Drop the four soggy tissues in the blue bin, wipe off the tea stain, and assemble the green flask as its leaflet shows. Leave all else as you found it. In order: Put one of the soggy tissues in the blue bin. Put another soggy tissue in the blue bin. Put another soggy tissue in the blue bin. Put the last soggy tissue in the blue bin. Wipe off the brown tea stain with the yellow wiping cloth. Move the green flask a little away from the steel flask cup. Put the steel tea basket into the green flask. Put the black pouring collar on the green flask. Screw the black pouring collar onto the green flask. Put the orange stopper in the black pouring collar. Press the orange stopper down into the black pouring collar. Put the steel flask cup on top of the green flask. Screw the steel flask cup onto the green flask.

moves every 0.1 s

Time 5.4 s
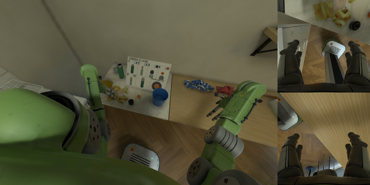C555 R639656320500600500575500566126t518426647i518574647m482574647r482426647e587609265 L435648345500600501600500504126t518574647i518426647m482426647r482574647e454612275

R499499499 L499500499
hold
hold
L500499499
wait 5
L501500500t500499500i500501500m500501500r500499500
L511503501504503499500t500494500i500506500m500506500r500494500
L523506503508506497500t500488500i500512500m500512500r500488500
L534509505511509496500t500489500i500511500m500511500r500489500
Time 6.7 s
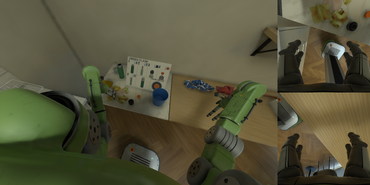C555 R639656320500600500575500566126t518426647i518574647m482574647r482426647e587609265 L440649346502600507600498500118t518567647i518433647m482433647r482567647e455615272

L542510508513511495500t500491500i500511500m500511500r500489500
L546512508514512495500t500494500i500511500m500511500r500489500
L548512508515512494500t500495500i500511500m500511500r500489500
L548513506515513494500t500495500i500511500m500511500r500489500
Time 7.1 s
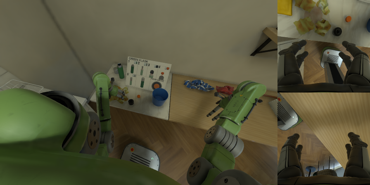C555 R639656320500600500575500566126t518426647i518574647m482574647r482426647e586609265 L459654350511596525598493483093t518557647i518447647m482447647r482553647e457625265

L547513504515513494500t500493500i500511497m500511497r500489497
L548514501514514494500t500492499i500511492m500511492r500489492
L499500499500500500500t500492500i500512487m500512487r500488487
Lt500491496i500505493m500505493r500495493
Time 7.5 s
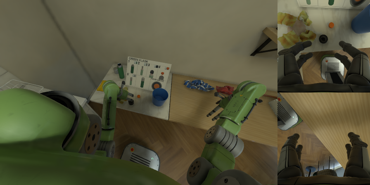C555 R638656320500600500575500566126t518426647i518574647m482574647r482426647e586609265 L472658351519592535595492469068t518547646i518463639m482463639r482537639e457630259

Lt500491492i500503494m500503494r500497494
Lt500493491
Lt500495493i500501498m500501498
Lt500496494
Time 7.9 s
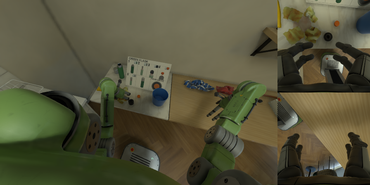C555 R639656320500600500575500566126t518426647i518574647m482574647r482426647e587609265 L469657351517593533596492473055t518537637i518466633m482466633r482534633e458629260

L504503503502497500500t500497500i500504499m500504499r500496499
L511509510506494501500t500494501i500511497m500511497r500489497
L518516517510490501500t500499498i500499500m500499500r500501500
L523521522513488501500t500501497
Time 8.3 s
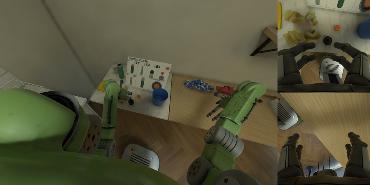C555 R639656320500600500575500566126t518426647i518574647m482574647r482426647e586609265 L473660356513590541598495480043t518532635i518472632m482472632r482528632e457632259

L525523524514486501500
L526523525515486502500
L526523525515486502500
L526523524515486502500
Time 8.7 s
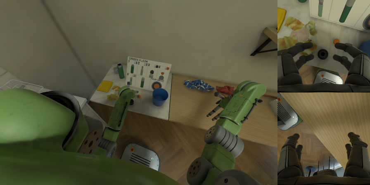C555 R639656320500600500575500566126t518426647i518574647m482574647r482426647e586609265 L483670367501581558600500499052t518534633i518466633m482466633r482534633e457637260

L524521521514488501500
L519516517512491500500
L512510511508494500500
hold
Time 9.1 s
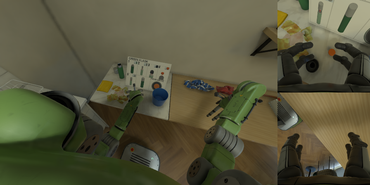C555 R638656320500600500575500566126t518426647i518574647m482574647r482426647e586609265 L491677374491571569599500513052t518534633i518466633m482466633r482534633e459639264

hold
hold
hold
hold
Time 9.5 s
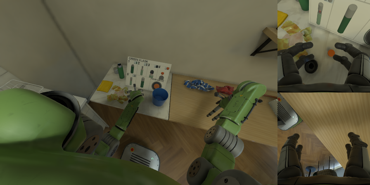C555 R639656320500600500575500566126t518426647i518574647m482574647r482426647e586609265 L492677375491571570599500513052t518534633i518466633m482466633r482534633e459640264

hold
hold
L498499499
hold
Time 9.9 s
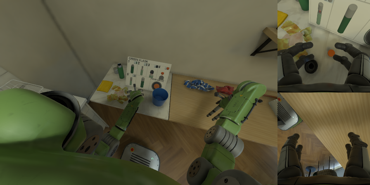C555 R638656320500600500575500566126t518426647i518574647m482574647r482426647e586609265 L491677375491571570599500513052t518534633i518466633m482466633r482534633e459640264

hold
hold
B500501500
B499509503
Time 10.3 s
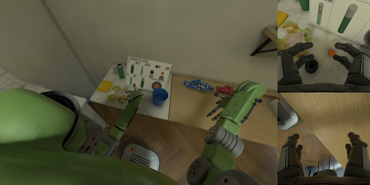C555 R638656320500600500575500566126t518426647i518574647m482574647r482426647e586609265 L491677375491571570599500513052t518534633i518466633m482466633r482534633e459640264

B498522508
B497537514
B496549518
B494556521
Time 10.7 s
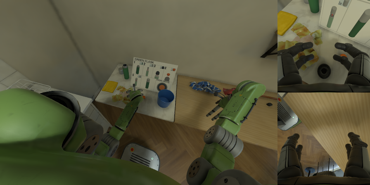C555 R637657321499600500575500566126t518426647i518574647m482574647r482426647e583609266 L489677375490571570599500514052t518534633i518466633m482466633r482534633e456640264

B494559522
B494557521
B495551518
B496541515
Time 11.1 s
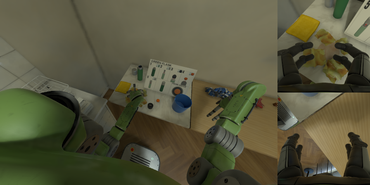C555 R639656319500600500575500566126t518426647i518574647m482574647r482426647e588609264 L492677374491571570599499513052t518534633i518466633m482466633r482534633e460640263

B498528511
B499513505
hold
hold
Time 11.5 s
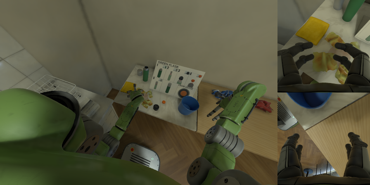C555 R640656319500600500575500566126t518426647i518574647m482574647r482426647e589609264 L493677374491571570599499513052t518534633i518466633m482466633r482534633e461640263

hold
hold
hold
hold
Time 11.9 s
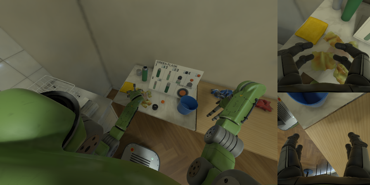C555 R638657320500600500575500566126t518426647i518574647m482574647r482426647e586609265 L491677375490571570599500513052t518534633i518466633m482466633r482534633e458640264

hold
hold
hold
R501497500501492498500t500505500i500495500m500495500r500505500 L501505497t500498498i500501500m500501500r500499500
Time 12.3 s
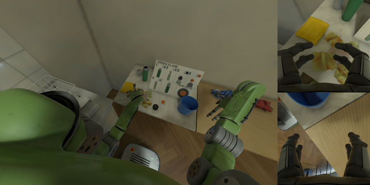C555 R638656320500600500575500566126t518426647i518574647m482574647r482426647e586609265 L491677375491571570599500513052t518534633i518466633m482466633r482534633e459640264

R501493501503483496500t500510500i500490500m500490500r500510500 L500511496t500493497i500509498m500509498r500490498
R501491501503472495500t500511500i500489500m500489500r500511500 L499513495t500497498i500502498m500502498r500497498
R501492501502464494500t500509500i500489500m500489500r500511500 L499510496t500497499i500506498m500506498r500494498
R501492502501461493500t500507500i500489500m500489500r500511500 L499506497t500501500i500499499m500499499r500502499
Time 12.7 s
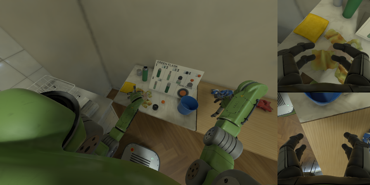C555 R640654321506600505546493588106t518439647i518561647m482561647r482439647e585610263 L491681373490571570599500514043t518529631i518471631m482471631r482529631e458640263

R502492501500460493500t500505500i500489500m500489500r500511500 L500502498
R502491501500460492500t500505500i500489500m500489500r500511500 Lr500502500
R502491502499460491500t500506500i500489500m500489500r500511500
R502491502499461490500t500508500i500489500m500489500r500511500e494496495 Le500501501
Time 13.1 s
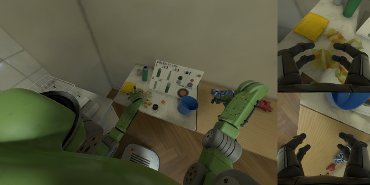C555 R641651322513599510490492599085t518446647i518547647m482547647r482453647e582609261 L492682373490571570599500513044t518530631i518470631m482470631r482530631e458640262

R502490502498461490500t500509500i500489500m500489500r500511500
R502491502497461489500t500509500i500496500m500496500r500504500
R502491502496461489500t500509500i500495500m500495500r500505500
R503491502496461488500t500508500
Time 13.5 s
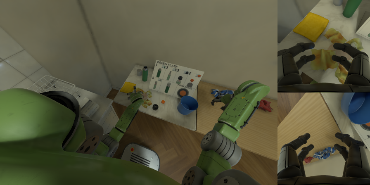C555 R643647323521597515438501578065t518458647i518538647m482538647r482462647e580608259 L492682373491571570599500513044t518530631i518470631m482470631r482530631e458641262

R503491502495462487500t500502500i500492499m500492499r500508499
R502491502494462487500t500513498i500478495m500478495r500522495
R502490502494462486500t500503499i500498499m500498499r500502499
R502490502493463485500i500507501m500507501r500493501
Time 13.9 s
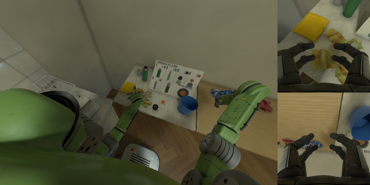C555 R644643325528594521408520533040t518468646i518524645m482524645r482476645e577608257 L492682373491571570599500513044t518530631i518470631m482470631r482530631e458641262

R502491501492463485500t500496501i500512502m500512502r500488502e493497494 Le500501501
R502491502491463485500e494497495
R503491502491464484500
R503491502490465483500e495504495
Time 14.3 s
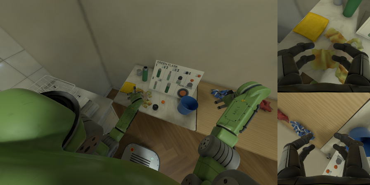C555 R646640326535590527411541480055t518464647i518535646m482535646r482465646e575608254 L492682373491571570599500513044t518530631i518470631m482470631r482530631e458641263

R503491501489465482500e495505495
R503490501489465482500e495505496 Le500498501
R502490502488466482500e496505496
R502491502487467481500e496505496
